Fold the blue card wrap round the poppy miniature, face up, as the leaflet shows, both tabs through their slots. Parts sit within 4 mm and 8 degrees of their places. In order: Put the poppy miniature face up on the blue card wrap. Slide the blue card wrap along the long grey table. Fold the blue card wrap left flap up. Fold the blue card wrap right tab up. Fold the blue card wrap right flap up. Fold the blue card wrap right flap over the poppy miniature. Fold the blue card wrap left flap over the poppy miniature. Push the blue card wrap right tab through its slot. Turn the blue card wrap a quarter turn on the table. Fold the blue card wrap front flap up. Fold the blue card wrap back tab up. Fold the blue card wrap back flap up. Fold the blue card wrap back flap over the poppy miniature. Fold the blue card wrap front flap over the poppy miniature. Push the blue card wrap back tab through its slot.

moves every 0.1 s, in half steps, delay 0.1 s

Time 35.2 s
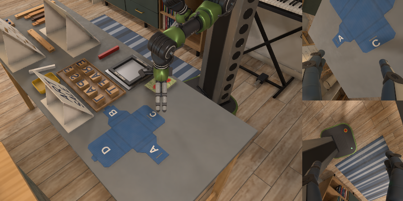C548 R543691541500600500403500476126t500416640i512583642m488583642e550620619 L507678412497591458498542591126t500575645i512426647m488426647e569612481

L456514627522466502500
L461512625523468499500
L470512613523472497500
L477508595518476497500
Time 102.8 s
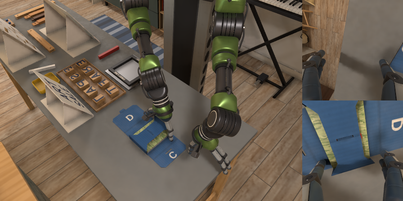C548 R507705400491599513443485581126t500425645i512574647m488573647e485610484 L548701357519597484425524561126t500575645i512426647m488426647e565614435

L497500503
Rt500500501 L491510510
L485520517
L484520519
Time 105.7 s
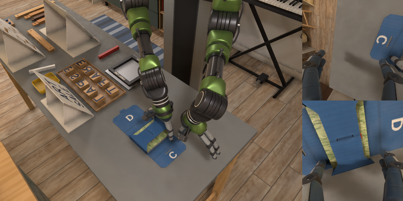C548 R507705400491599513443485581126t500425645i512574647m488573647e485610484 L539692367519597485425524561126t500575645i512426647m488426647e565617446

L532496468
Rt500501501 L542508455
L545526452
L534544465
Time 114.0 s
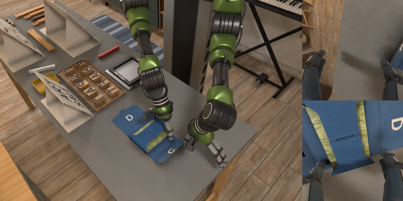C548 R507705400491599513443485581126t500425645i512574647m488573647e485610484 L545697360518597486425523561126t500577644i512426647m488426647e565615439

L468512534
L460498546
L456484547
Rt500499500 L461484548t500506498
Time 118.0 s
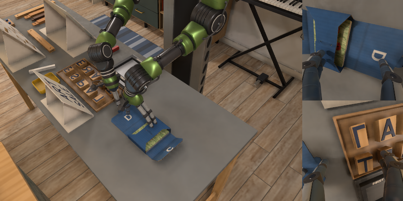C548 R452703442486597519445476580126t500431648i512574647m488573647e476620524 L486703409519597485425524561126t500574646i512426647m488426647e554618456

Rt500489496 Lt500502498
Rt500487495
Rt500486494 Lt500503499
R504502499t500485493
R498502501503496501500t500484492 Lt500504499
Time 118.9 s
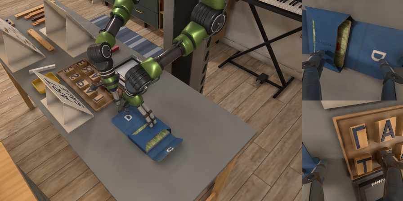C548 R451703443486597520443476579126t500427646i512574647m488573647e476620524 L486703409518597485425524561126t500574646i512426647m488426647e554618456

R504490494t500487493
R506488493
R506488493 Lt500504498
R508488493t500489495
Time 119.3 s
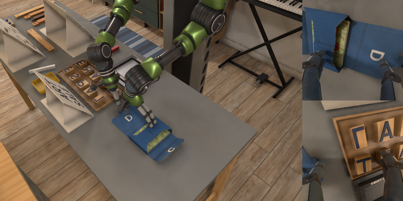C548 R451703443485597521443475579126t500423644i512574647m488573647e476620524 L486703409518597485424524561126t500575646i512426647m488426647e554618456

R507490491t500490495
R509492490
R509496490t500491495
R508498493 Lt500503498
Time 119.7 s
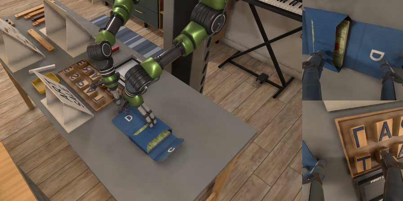C548 R452701442486597520443475579126t500423645i512574647m488573647e476620524 L486703409518597485424524561126t500575646i512426647m488426647e554618456

R506502493t500495498
R505498496t500505503
R504498499t500509505
Rt500510504 Lt500501499
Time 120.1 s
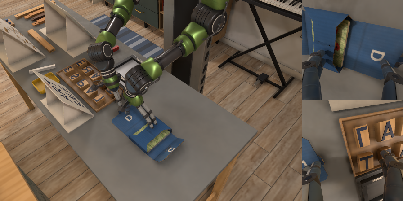C548 R453701440486597520443475579126t500415641i512574647m488573647e476620523 L486703408518597485424524561126t500577644i512426647m488426647e554618456

Lt500501500
Rt500503501 Lt500501500
Lt500501500
L503504503t500501500
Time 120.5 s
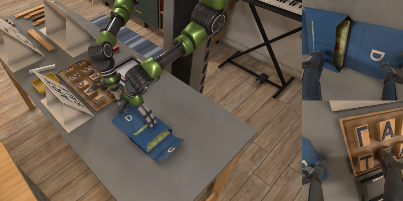C548 R453701440486597520443475579126t500425645i512574647m488573647e476620523 L486703409518597485424524561126t500576645i512426647m488426647e554618456

R497500503 Lt500501500
R487500510500498500500 Lt500499500
R480504514
R481512512
R490516508
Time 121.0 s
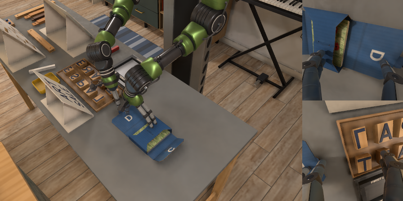C548 R451701441486597520443476578126t500425645i512574647m488573647e476620523 L486703409518597485424524561126t500576645i512426647m488426647e554618456

R502514499
R508508493 Lt500500501
R512504491
R512500491
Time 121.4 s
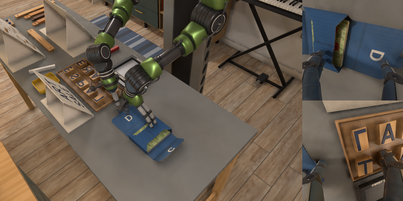C548 R451703441486597520443475578126t500426646i512574647m488573647e475620522 L486703409518597485424524561126t500575645i512426647m488426647e554618456

R512496491
R510494494t500496498
R509494494t500493497
R509494494t500492497
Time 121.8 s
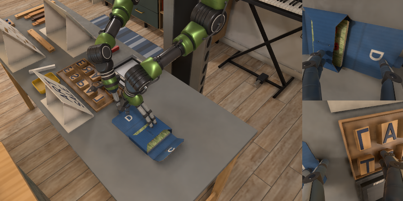C548 R452703440486597520443476578126t500429647i512574647m488573647e475620522 L485703409518597485424524561126t500575646i512426647m488426647e554618456

R507492495t500494498
R507492495t500495498 Lt500500499
R505492496
R505494496
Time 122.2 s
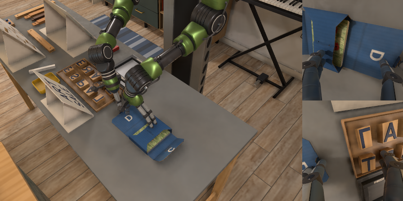C548 R453702439485597520443475578126t500425646i512574647m488573647e475620521 L486703409518597485424524561126t500575645i512426647m488426647e554618456

hold
hold
hold
hold
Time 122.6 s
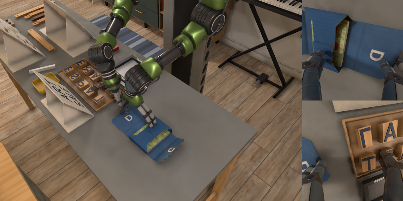C548 R453701439485597520443475578126t500424645i512574647m488573647e475620521 L486703409518597485424524561126t500575645i512426647m488426647e554618456

Lt500500501
hold
hold
Rt500498499
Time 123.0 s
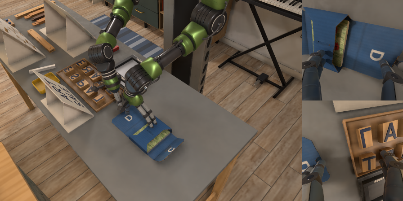C548 R453701439486597520443475578126t500423645i512574647m488573647e475620521 L486703409518597485424524561126t500575646i512426647m488426647e554618456

R494498507
R484492519t500499499
R497494542 L503500501499498496500
R535504566t500501501 L500490500499496496500
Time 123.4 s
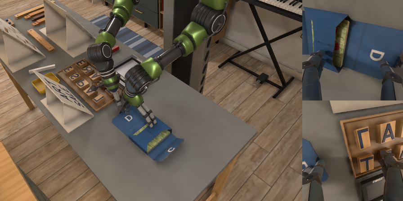C548 R452701440486597520443476578126t500422644i512574647m488573647e475620522 L486703409518597485424524561126t500576646i512426647m488426647e554618456

R557514568t500502501 L522486489499496498500t500499500
R550518540 L564488472501496504500
R530514512 L604498459505498507500
L622504449508500510500
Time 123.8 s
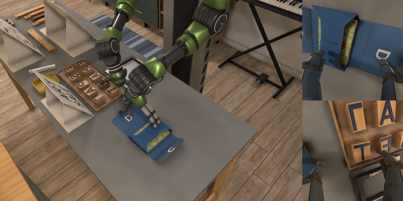C548 R459703449485597520443475578126t500424645i512574647m488573647e478620532 L491701406518597486423523559126t500575646i512426647m488426647e556618457

R507502495 L603510457507500508500t500501500
L562516473504500505500
R504500499 L525520492
R505502496 L504516500
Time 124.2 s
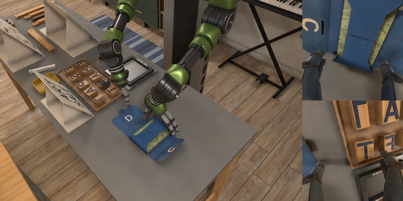C548 R461703448485597520443475578126t500425645i512574647m488573647e478620532 L507704399513599490422517560126t500575646i512426647m488426647e564620459

R510502492 L499510503
R512500491 L501508502t500499500
R510500492
Rt500499500
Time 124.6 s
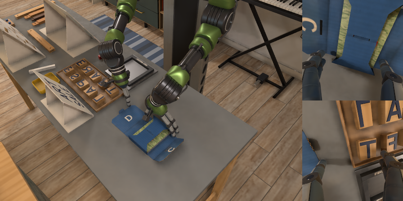C548 R462703447486597520443476578126t500427646i512574647m488573647e477620531 L507705399512599490422516560126t500575646i512426647m488426647e563619459

Rt500497499
Rt500495499
Rt500494498
hold
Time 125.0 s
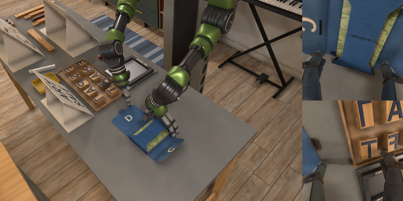C548 R462703447486597519443476578126t500429647i512574647m488573647e477620530 L507705399512599491422515561126t500575645i512426647m488426647e563619459

R503500501t500493497
R504496500500498500500t500492496
R504490500t500492496
R504484500t500491495
R506476498 Lt500501500
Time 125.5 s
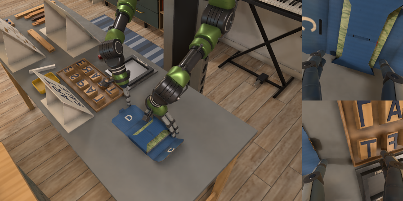C548 R462703447486597519442476578126t500428647i512574647m488573647e477620531 L507705399512599491422515561126t500575646i512426647m488426647e563619459

R506470498t500491495
R509462494t500491496
R512458491t500490496 Lt500501499
R515452488t500490496
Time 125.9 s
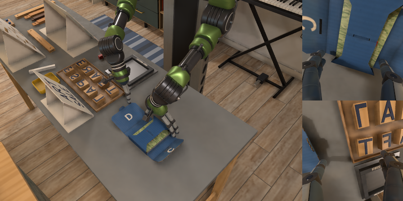C548 R463698447485597520442476578126t500427646i512574647m488573647e478620532 L507705399512599491422515561126t500574646i512426647m488426647e563619459

R519450482
R522452479 Lt500502499
R526454474t500490495
R529458471 Lt500503499
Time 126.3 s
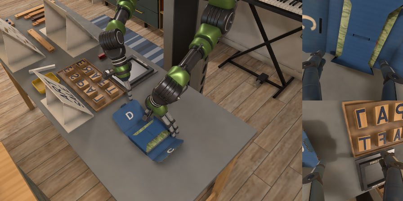C548 R465689444485597519442476578126t500426646i512574647m488573647e477620531 L507705399512599491422515560126t500574646i512426647m488426647e563619459

R532464468
R528474472
R519486482 Lt500503499
Lt500503499
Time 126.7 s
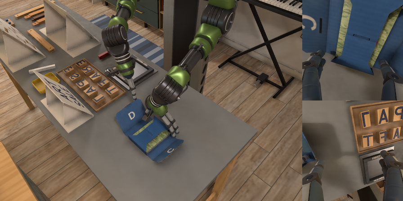C548 R470683439486597518442477578126t500422644i512574647m488573647e477620528 L507705399512599491422515560126t500574646i512426647m488426647e563619459

Rt500496498 Lt500503499
Rt500498499
Rt500500501
R487508516503502501500t500501501
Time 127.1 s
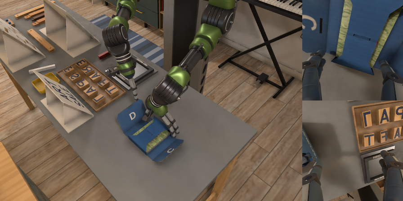C548 R471682438487597518442477578126t500419643i512574647m488573647e477620528 L507705399512599491422515560126t500575646i512426647m488426647e563619459

R466514539503504501500t500502501 Lt500503499
R456528552t500502501
R461544543t500503501
R473560530501502502500t500504501
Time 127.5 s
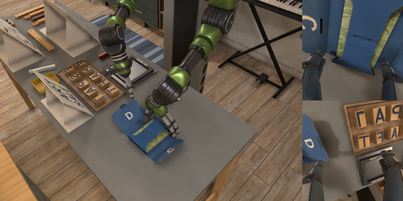C548 R466686444487597519443477579126t500421644i512574647m488573647e477620531 L507705399512599491422515560126t500576645i512426647m488426647e563620459

R482566520t500503501
R493566509 Lt500501499
R509558494
R528542472
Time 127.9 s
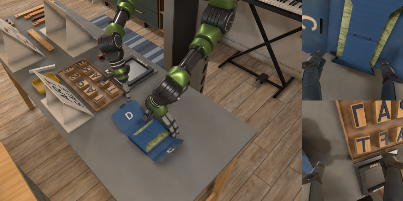C548 R463697447487597520444476579126t500425645i512574647m488573647e478620533 L507705399512599491422515560126t500576645i512426647m488426647e563619459

R550522448
R565502431 Lt500501500
R575486423
R565480436 Lt500501500
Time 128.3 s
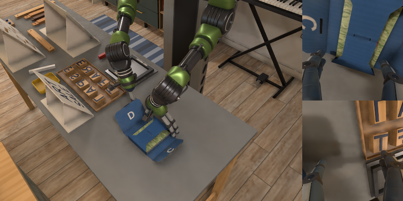C548 R471701438486597520444476579126t500425646i512574647m488573647e476620525 L507705399512599491422515560126t500576645i512426647m488426647e563619459

R543482457
R525488477
R515494488 Lt500499500
R511496489
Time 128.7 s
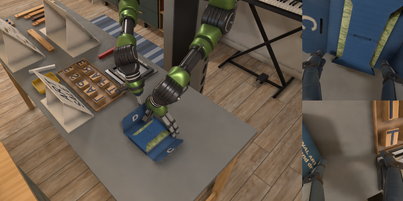C548 R479698430486597520444475579126t500427647i512574647m488573647e476620518 L507705399512599491422515560126t500576645i512426647m488426647e563619459

Rt500497498
R491500510t500496498
R466502539t500495498
R439506567t500495498
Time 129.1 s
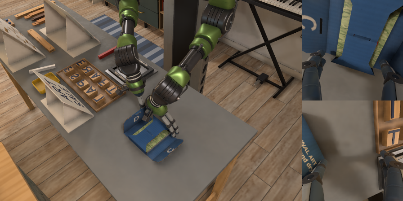C548 R479698430486597520444476579126t500427646i512574647m488573647e477620517 L507705399512599491422515560126t500576645i512426647m488426647e563619459

R417508589t500496498
R427506581t500499499 L501498504t500499501
R454504553t500501501 L501486502497502497500
Rt500502501 L502464499497504497500t500499501
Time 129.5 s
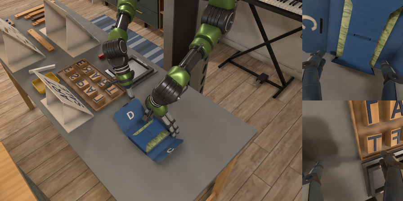C548 R466699443487597519444477579126t500423644i512574647m488573647e477620528 L507705399512599491422516560126t500575645i512426647m488426647e563620459

L505438496
L523428482
L549436461
L575456444
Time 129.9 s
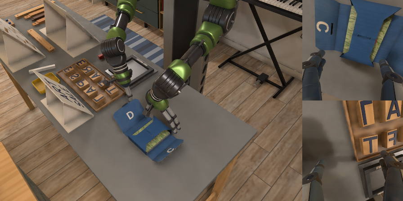C548 R465700445486597520444476579126t500425645i512574647m488573647e477620530 L509695397513599489423517561126t500575646i512426647m488426647e565620461

L590476434
L585498443
L568520466
L542532487
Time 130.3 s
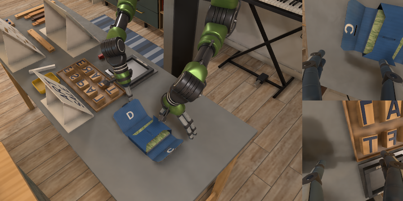C548 R465700445486597520444476579126t500425645i512574647m488573647e477620530 L523692387513599489423517561126t500575646i512426647m488426647e566620459

L522536500
L508530503
L501522504
L501512502
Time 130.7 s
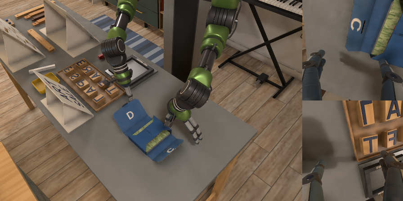C548 R465700445486597520444476579126t500425645i512574647m488573647e477620530 L527697386513599489423517561126t500575646i512426647m488426647e567620458

L501510502
L501508502499500498500t500501499
hold
hold
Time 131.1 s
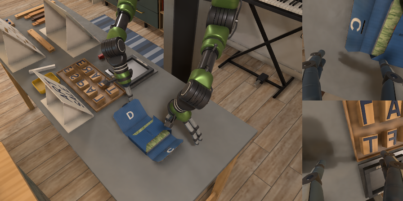C548 R465700445486597520444476579126t500425645i512574647m488573647e477620530 L527698386512599490423515562126t500575646i512426647m488426647e566620458

hold
R525504475
R549510450
R565512431
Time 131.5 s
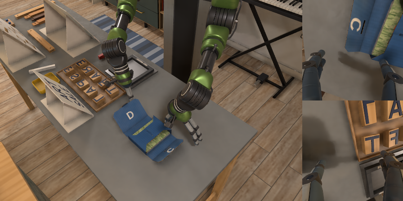C548 R467700443486597520444476579126t500425645i512574647m488573647e477620529 L527698386512599490423515562126t500575645i512426647m488426647e566620457

R564512434
R547512451
R531512470 Lt500500501
R516510487
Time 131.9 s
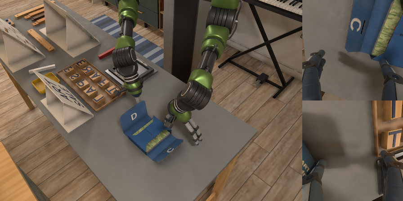C548 R477703432486597520444476579126t500425645i512574647m488573647e476620518 L527698386512599491423515562126t500576645i512426647m488426647e566620458

R510504492
R505496496t500499500
R503490497500500500500
R503484497t500496499
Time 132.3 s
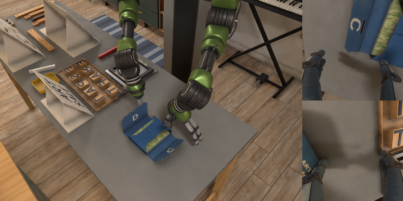C548 R479703431486597520444476579126t500428647i512574647m488573647e476620516 L527698386512599490423515562126t500575646i512426647m488426647e566620458

R505482496t500495498 Lt500500499
R505480496 Lt500500499
R506480493t500493497
R508478493
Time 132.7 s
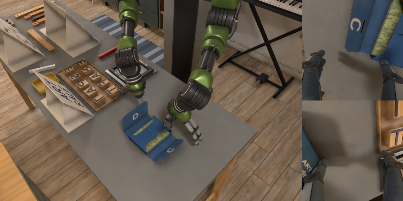C548 R479701430486597520444475579126t500428647i512574647m488573647e477620516 L527698386512599490423515562126t500575645i512426647m488426647e566620458

R511480489t500492497
R513482489t500492496
R514484486
R514486486
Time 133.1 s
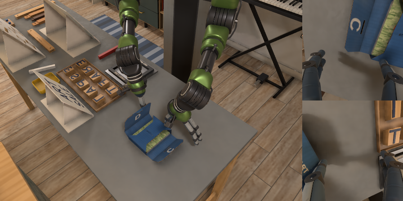C548 R481698428486597520444475579126t500427647i512574647m488573647e477620515 L527698386512599490423515562126t500575645i512426647m488426647e566620458

R514490486t500491496
R513494489t500492496 L501506502
R509496490
R506498493
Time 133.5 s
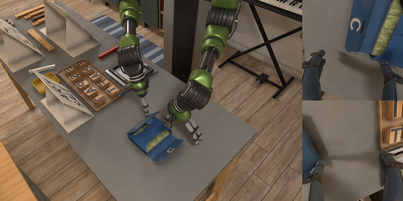C548 R483696426486597520444476579126t500423644i512574647m488573647e477620514 L527698386512599490423515562126t500575645i512426647m488426647e566620458

Lt500500501
R502498499t500498499
hold
Rt500499500
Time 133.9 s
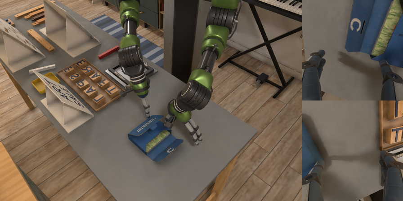C548 R483696425486597520444476579126t500422644i512574647m488573647e477619513 L527698386512599490423515562126t500575646i512426647m488426647e566620457

R500498500
Rt500500501
hold
Rt500500499
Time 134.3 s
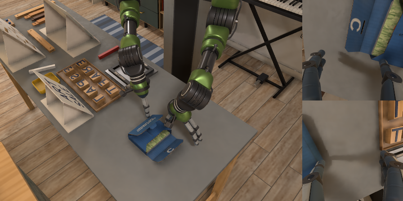C548 R484696425486597520444476579126t500423645i512574647m488573647e477619513 L527698386512599490423515562126t500575646i512426647m488426647e566620457

Rt500500499
hold
hold
hold
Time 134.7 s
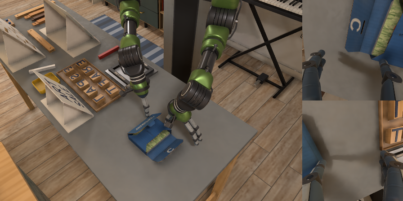C548 R483696425486597520444476579126t500425645i512574647m488573647e477619513 L527698386512599490423515562126t500575646i512426647m488426647e566620457

R478498526 Lt500499499
R458494547
R454474553
R464448540t500500501
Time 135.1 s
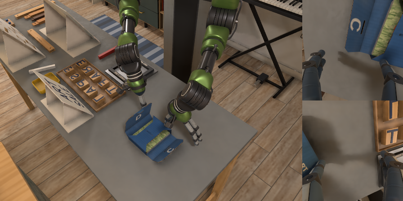C548 R479695430486597520444476579126t500424645i512574647m488573647e477620516 L527698386512599491423515562126t500576645i512426647m488426647e566620457

R479422523t500501501 Lt500499501
R493408509
R507396497500500500500
R523398487 Lt500499501
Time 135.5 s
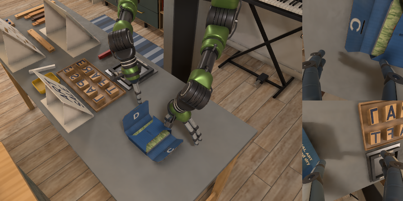C548 R476682433486597519444477579126t500425646i512574647m488573647e476620523 L527698386512599490423515562126t500575645i512426647m488426647e566620457

R551426467497500497500
R577466450494500496500 L501504504
R587514444493500494500 L501494502
R579550449493500494500 L501482497
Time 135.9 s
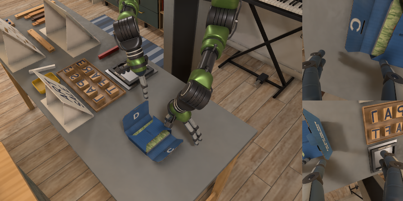C548 R485671427488598517444479580126t500425646i512574647m488573647e477620519 L527698386512599490423515562126t500575645i512426647m488426647e566620457

R553584466 L500462474493500492500
R529604482 L505450447490500487500
R511606496 L530456424491500488500t500501500
R503594501 L561472409
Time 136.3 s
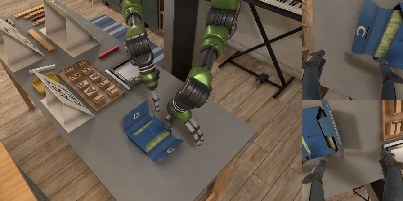C548 R494685421489598515443482580126t500425646i512574647m488573647e478619512 L528692380517598487424521561126t500574646i512426647m488426647e566619456

R501570502 L585494404
R501548502 L588510407
R501530502 L567540430
R499520503 L542562460
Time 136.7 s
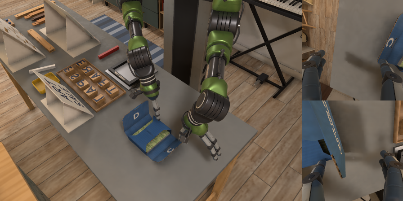C548 R495697421490598515443482580126t500425646i512574647m488573647e479619510 L541691363518597486424523561126t500576646i512426646m488426647e565617445

L518552486
L506528498
Rt500499499
hold
